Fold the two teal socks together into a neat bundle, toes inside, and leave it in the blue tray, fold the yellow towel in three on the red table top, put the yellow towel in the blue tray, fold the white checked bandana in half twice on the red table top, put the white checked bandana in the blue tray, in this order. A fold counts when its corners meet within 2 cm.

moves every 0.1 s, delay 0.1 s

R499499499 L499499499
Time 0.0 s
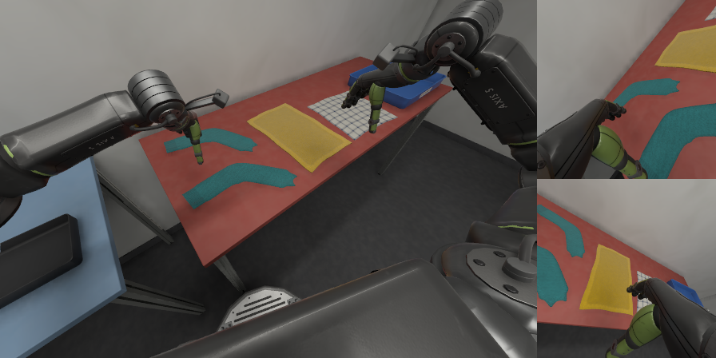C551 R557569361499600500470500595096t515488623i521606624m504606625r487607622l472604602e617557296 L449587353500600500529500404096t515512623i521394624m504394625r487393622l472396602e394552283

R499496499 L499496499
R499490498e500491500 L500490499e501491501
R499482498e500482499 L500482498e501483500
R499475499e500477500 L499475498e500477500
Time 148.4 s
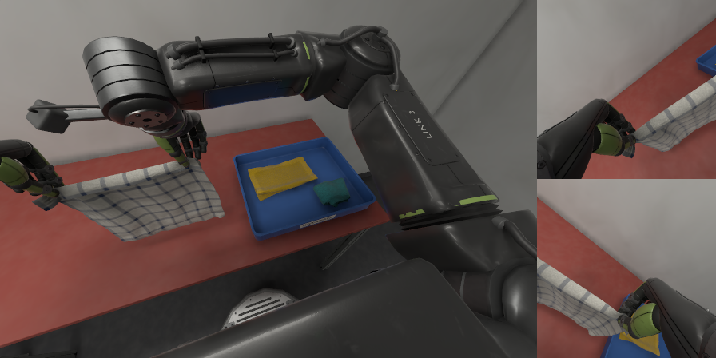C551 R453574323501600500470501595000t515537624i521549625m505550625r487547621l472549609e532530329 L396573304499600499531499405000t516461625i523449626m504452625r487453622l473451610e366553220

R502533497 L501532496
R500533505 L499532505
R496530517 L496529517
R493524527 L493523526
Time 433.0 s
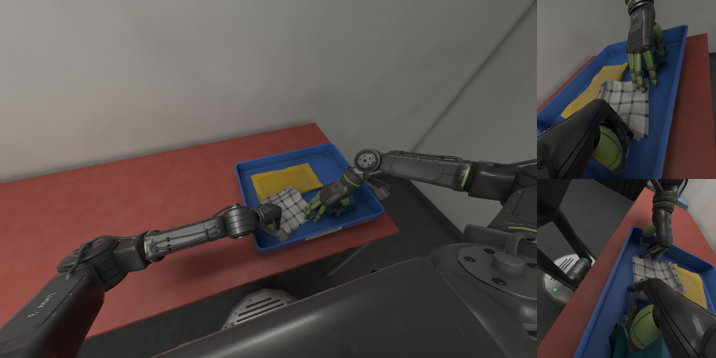C551 R555645328519597482403516483063t521544581i522609623m504637616r485631610l471604602e616564295 L506647318519598491454500411000t521456580i517453624m506456574r490460566l477461560e411600275

R507491504 Li500499500
R504486502
R501482500
R499487499
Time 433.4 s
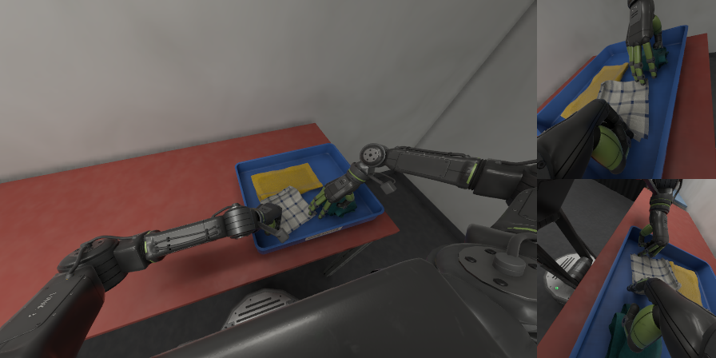C551 R557641330519597482403516483063t521544581i522609623m504637616r485631610l471604602e617562294 L506647318519598491454500411000t521456580i517452624m506456574r490460566l477461560e411600275

R499495498i501504498
hold
hold
R495496501503499503500 L499490499
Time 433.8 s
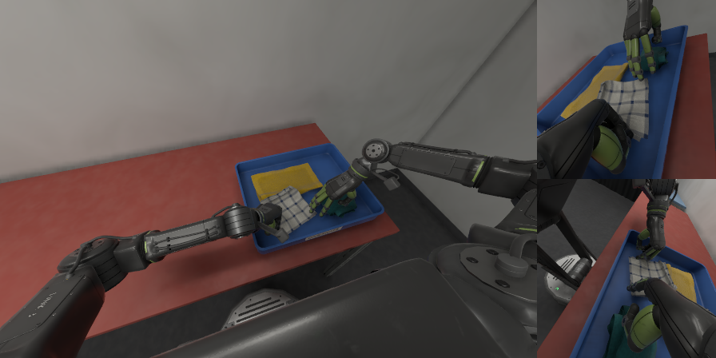C551 R557638330519597482403516483063t521545581i523609623m504637616r485631610l471604602e617561293 L506647318519598491454500411000t521456580i517452624m506456574r490460566l477461560e411600275

R490492504507497505500 L497479500
R483489507510495507500 L493470502501501501500
R475488509511494508500 L488465504502503503500
R469490508511494508500 L482462506502504504500
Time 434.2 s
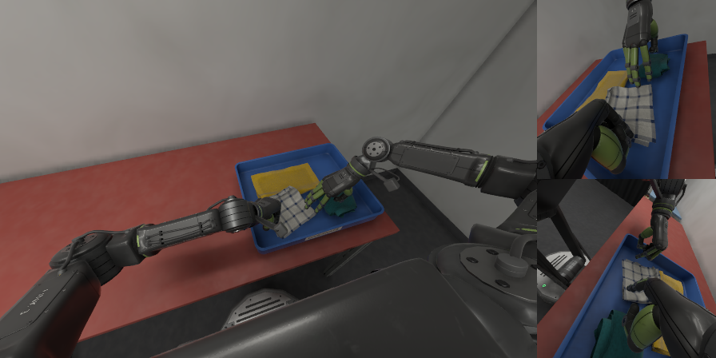C551 R550635334510599496403508478063t521544581i523609623m504637616r485631610l471604602e617561293 L503635319516598492452501412000t521456580i517452624m506456574r490460566l477461560e409595278

R466491506510494508500 L476462507503505505500e484469510
R467493501508495507500 L471466507504506506500
R471495498506497505500 L467471507504506506500
R476496495505498503500 L467476507503506506500
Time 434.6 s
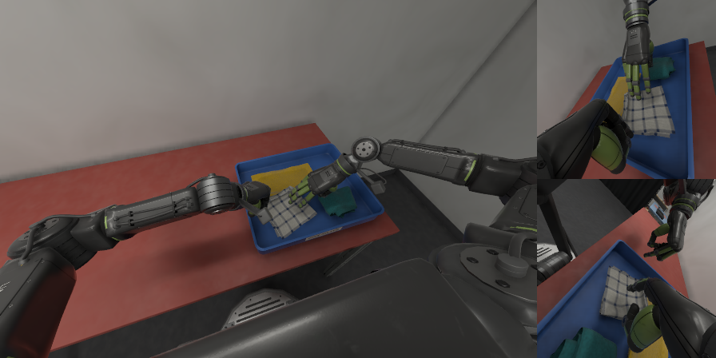C551 R536633336499600508404502472063t521544581i523609623m504637616r485631610l471604602e615564297 L491621322508600496445501416000t521456580i517452624m506456574r490460566l477461560e400582280

R480496495504498503500 L470479506503505505500
R484497496 L477483505503504504500
R488498497501499502500e496500506 L482488504502503503500
R493498498 L490494502501502502500
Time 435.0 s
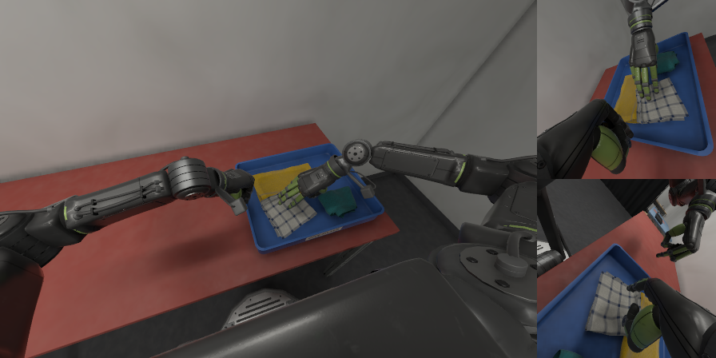C551 R529632335496599512405500470063t521544581i523609623m504637616r485631610l471604602e613565299 L480614325501600500440501420000t521456580i517452624m506456574r490460566l477461560e393575278

R497498498501500500500
hold
R500499499
hold
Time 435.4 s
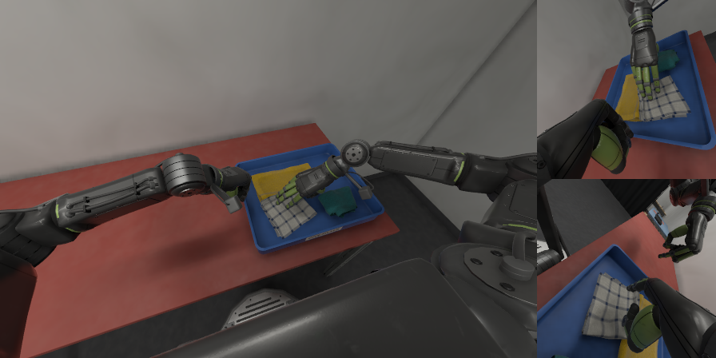C551 R528631334496599513405500470063t521545581i523609623m504637616r485631610l471604602e613564299 L479614326500600500439501421000t521456580i517452624m506456574r490460566l477461560e393575278

hold
R509500497497501498500 L509507495499498498500
R520502495494503495500 L519517491497496496500
R528504494491505493500 L527525488496494495500
R531505492489505492500 L530529487496493494500
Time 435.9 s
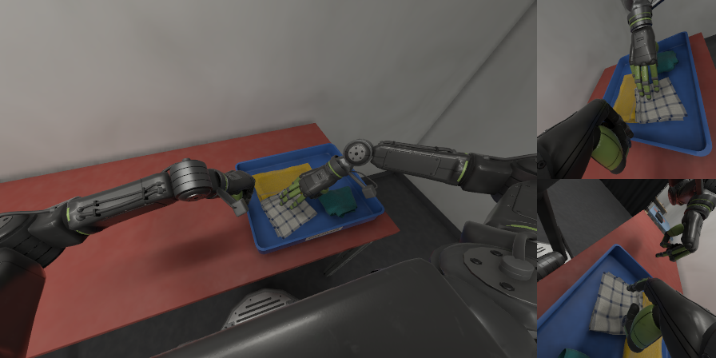C551 R534632333501600507404503473063t521544581i523609623m504637616r485631610l471604602e615563297 L485619324504600497443500418000t521456580i517452624m506456574r490460566l477461560e398581279

R527505489489505491500 L530533487496493493500
R521506488490505491500 L525536487496493493500e517529494
R515508488491505493500 L519536488497494494500e513526491
R510508489492505494500 L514533490498496495500
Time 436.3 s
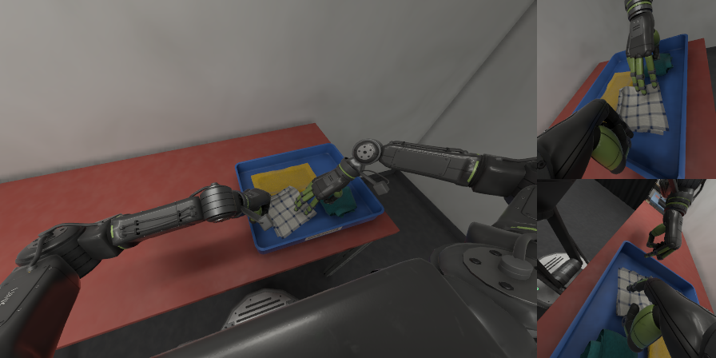C551 R546635328513599490403511479063t521544581i523609623m504637616r485631610l471604602e616562295 L497634318514599492452500412000t521456580i517452624m506456574r490460566l477461560e405594277

R506506492495504495500 L508527494499498497500
R503505494497503497500 L504521496
L502511498500499499500
R499500498
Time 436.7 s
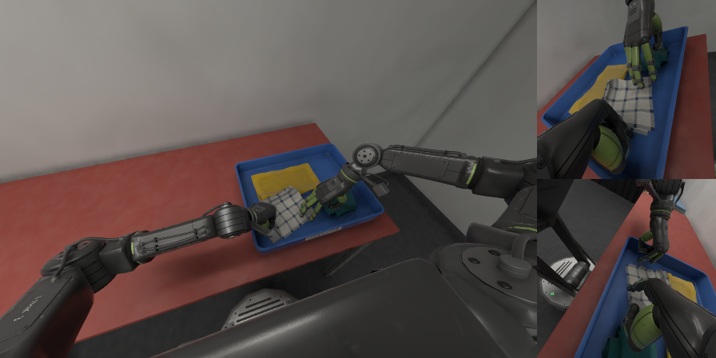C551 R549638325518597482403515484063t521545581i523609623m504637616r485631610l471604602e616562295 L501646316518598490454500411000t521456580i517452624m506456574r490460566l477461560e407600273

L499499499500500500500
hold
hold
L500501499
L500503499
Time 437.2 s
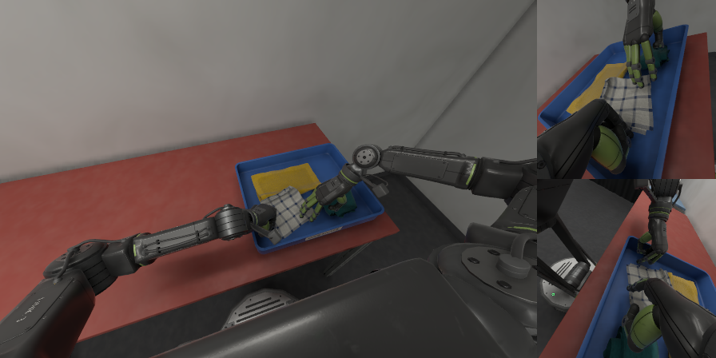C551 R549639325518597482403515484063t521544581i523609623m504637616r485631610l471604602e616562295 L501646316519598490455500411000t521456580i517452624m506456574r490460566l477461560e407600273

L500503498
hold
hold
hold
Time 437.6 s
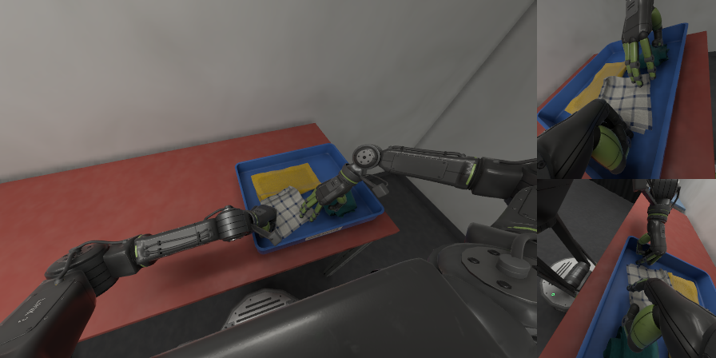C551 R548638325518597482403515484063t521545581i523609623m504637616r485631610l471604602e616562295 L502647316519598490454500411000t521456580i517452624m506456574r490460566l477461560e408600273

L501500500
L502500500
L503500500i499496501
L503500500
L503500500i499496502
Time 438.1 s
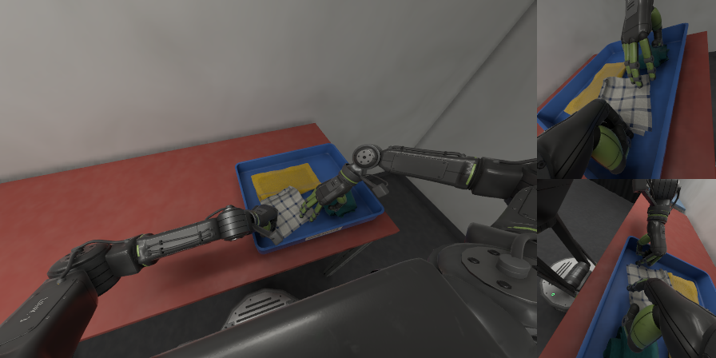C551 R549638325518597482403515484063t521545581i523609623m504637616r485631610l471604602e616562295 L503647317519598490454500411000t521456580i517453624m506456574r490460566l477461560e409601274

L503500500i500500501
L503500500i499496502
L503500500i500501500
L503500500
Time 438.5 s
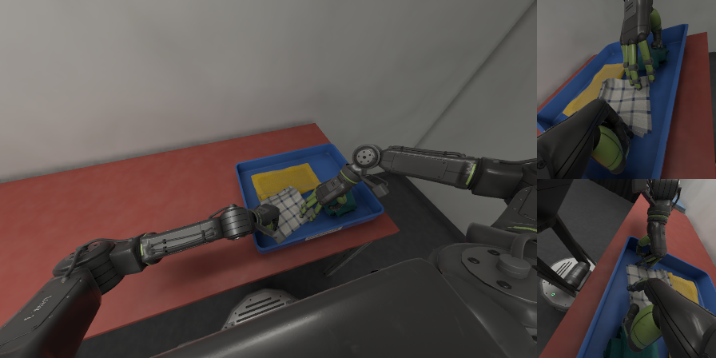C551 R549638325518597482403515484063t521544581i523609623m504637616r485631610l471604602e616563295 L504647317519598490454500411000t521456580i517452624m506456574r490460566l477461560e410601274

L503500500
L502500500i500499500
L502500500
L503500500i500498500
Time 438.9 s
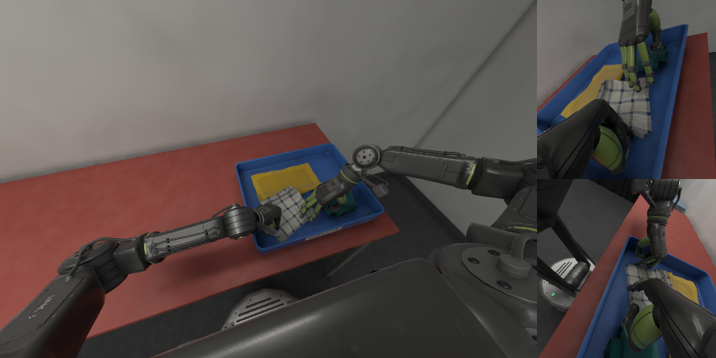C551 R548639325518597482403515484063t521544581i523609623m504637616r485631610l471604602e616563295 L505647318518598490455500411000t521456580i518455623m506456574r490460566l477461560e412601275

L503499500i500499501
L502499500i499497501
hold
Li500499500
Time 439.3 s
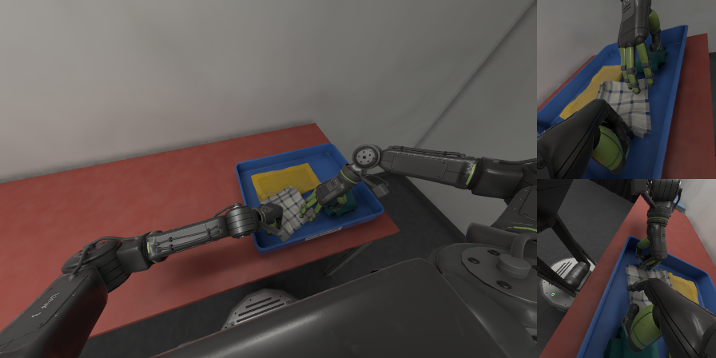C551 R548638325518597482403515484063t521545581i523609623m504637616r485631610l471604602e616562295 L507647318518598490454500411000t521456580i518454623m506456574r490460566l477461560e413601275

Li499498501
Li500499501
hold
Li500501499
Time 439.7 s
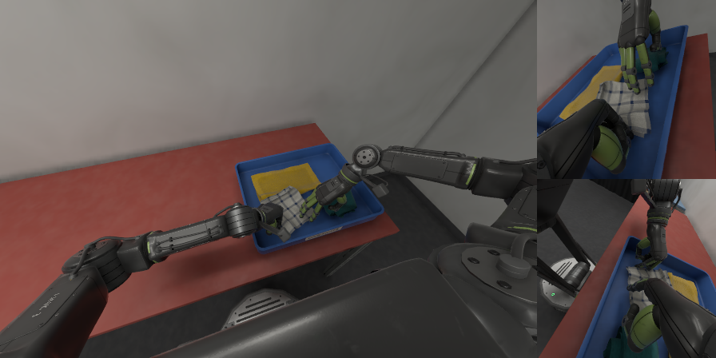C551 R548638325518597482403515484063t521544581i523609623m504637616r485631610l471604602e616562295 L507647318519598490454500411000t521456580i518454624m506456574r490460566l477461560e413601275

Li500499500
R492498493499500500500 Li500499500
R482498484 Li499497501
R477500479 Li499496502
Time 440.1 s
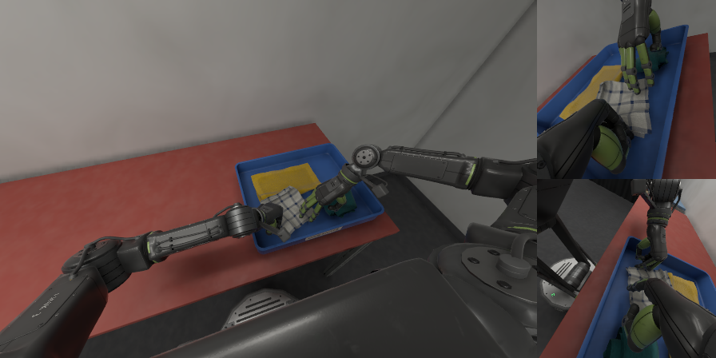C551 R546638323518597481402515483063t521544581i523609623m504637616r485631610l471604602e615563296 L507647318518598490454500411000t521456580i518455623m506456574r490460566l477461560e412601275

R477502479
R482505484
R489508490 Li500499500
R495510495 Li500498500
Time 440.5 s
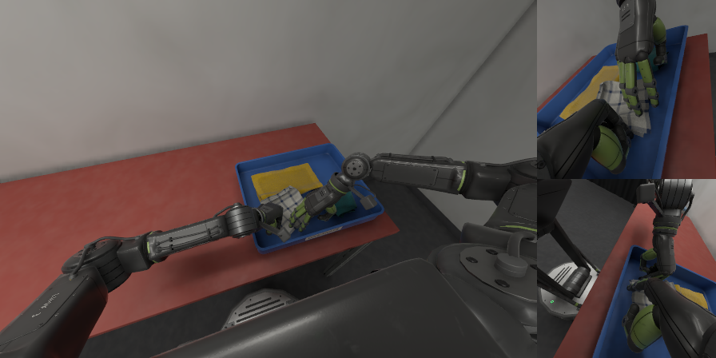C551 R538640316518597482403515483063t521545581i523609623m504637616r485631610l471604602e614566298 L507647318519598490454500411000t521456580i517453624m506456574r490460566l477461560e413601275

R499510498 Li500499500
R500508500 Li499496501
R501506500 Li499494502
R504503501 Li499495501
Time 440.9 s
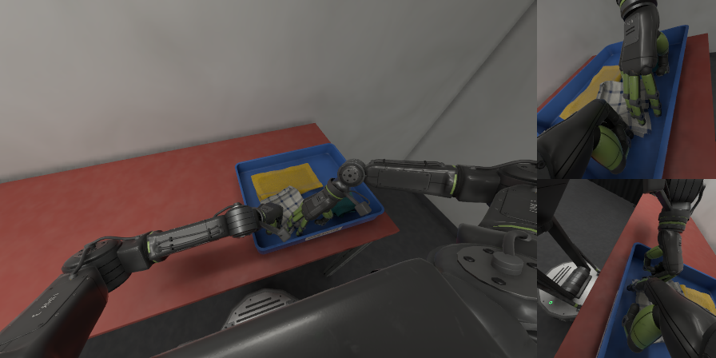C551 R537645316518597481403515483064t521544581i523610623m504637616r485631610l471604602e613567298 L507647318519598490454500411000t521456580i517453624m506456574r490460566l477461560e413601275

R506501503 Li499496501
R507500505i500504498 Li500503499
R508499506 Li501505499
R509499506 Li501506498
